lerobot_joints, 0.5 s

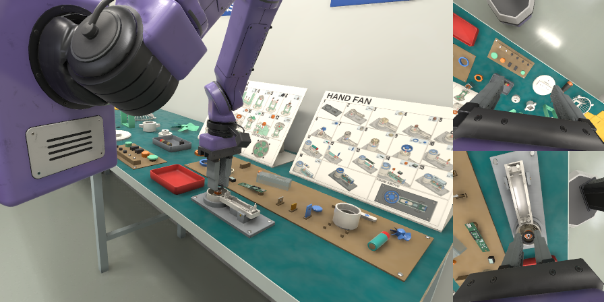R joints 147 24 12 131 113 37 153, 379 -228 54, 0 0 -100, -93 38 0, 25. L joints 151 40 39 89 -13 -109 63, 510 280 329, 0 0 -100, 0 100 0, 94. Torso joints 697. Base. Camera -196 -498 342, 87 38 -31, 42 -90 6
{"right_j1.pos": 147.4, "right_j2.pos": 24.3, "right_j3.pos": 11.9, "right_j4.pos": 130.7, "right_j5.pos": 113.0, "right_j6.pos": 37.5, "right_j7.pos": 152.9, "right_grip.pos": 26, "left_j1.pos": 150.8, "left_j2.pos": 40.1, "left_j3.pos": 39.2, "left_j4.pos": 88.9, "left_j5.pos": -13.2, "left_j6.pos": -108.7, "left_j7.pos": 63.0, "left_grip.pos": 100, "t1.pos": 697.2, "forward.pos": 0.0, "left.pos": 0.0, "turn_left.pos": 0.0}

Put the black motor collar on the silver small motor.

{"right_j1.pos": 145.0, "right_j2.pos": 23.2, "right_j3.pos": 11.5, "right_j4.pos": 130.1, "right_j5.pos": 111.9, "right_j6.pos": 34.9, "right_j7.pos": 155.1, "right_grip.pos": 15, "left_j1.pos": 150.7, "left_j2.pos": 40.0, "left_j3.pos": 39.2, "left_j4.pos": 88.8, "left_j5.pos": -13.1, "left_j6.pos": -108.7, "left_j7.pos": 63.0, "left_grip.pos": 100, "t1.pos": 697.2, "forward.pos": 0.2, "left.pos": 0.0, "turn_left.pos": 0.0}
